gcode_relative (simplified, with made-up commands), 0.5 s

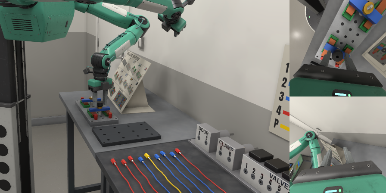R 630 40 449, -3 88 -48, 83 -25 -51, 40. L 310 69 79, -1 1 -100, 57 82 0, 46. Base. Camera 727 -1286 549, -14 95 -29, 98 16 6

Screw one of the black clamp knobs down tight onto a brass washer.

T2 G91 G1 X-0.8 Y-0.1 Z0.1 A0.3 B-0.1 C59.3 S46.0
